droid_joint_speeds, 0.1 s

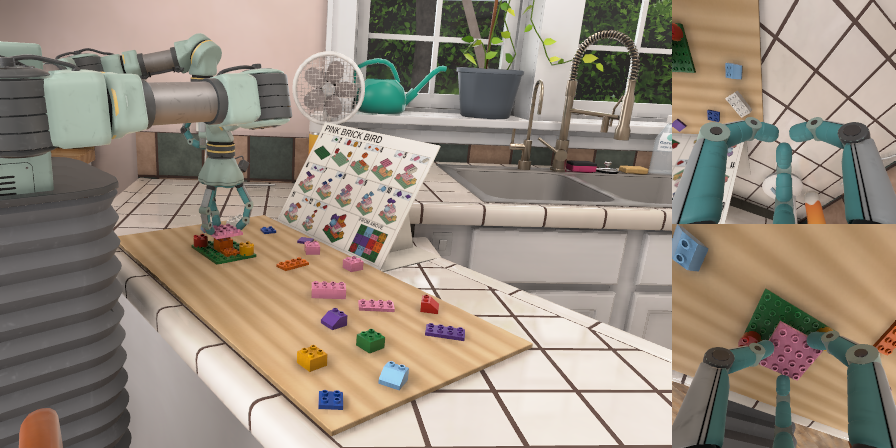R joints 93 4 -103 84 -114 93 -34, 493 54 74, 0 0 -100, -8 -100 0, 50, tips 0 -22 146, 34 18 146, -34 18 146. L joints 91 38 -76 67 -142 130 99, 602 320 193, 0 0 -100, -47 88 0, 14, tips 0 15 133, 13 -8 133, -13 -7 132. Torso joints 353. Base. Camera -137 -999 442, 65 70 -28, 74 -67 5

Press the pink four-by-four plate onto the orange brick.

[0.00, -0.02, 0.00, -0.03, 0.00, 0.00, -0.02, 0.75, 0.000, 0.000, 0.000, 0.000, 0.000, 0.000, 0.000, 0.000, 0.000, 0.00, 0.00, 0.00, -0.01, 0.00, 0.00, -0.01, 0.89, 0.000, 0.000, 0.000, 0.000, 0.000, 0.000, 0.000, 0.000, 0.000, 0.000, 0.000, 0.000, 0.00]
